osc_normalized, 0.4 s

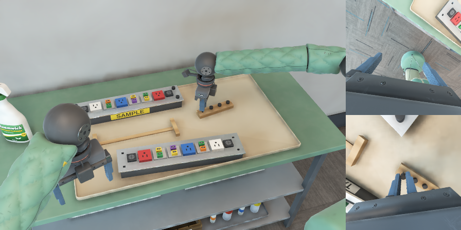R 828 -236 55, 0 0 -100, 62 -79 0, 14. L 545 345 313, 0 0 -100, 0 -100 0, 110. Camera 52 432 1004, 59 -40 -70, -55 -83 1

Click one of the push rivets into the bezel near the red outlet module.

[-0.028, 0.277, 0.361, -0.002, 0.002, -0.141, 1.00, -0.003, 0.000, 0.001, 0.000, 0.000, 0.000, -1.00]
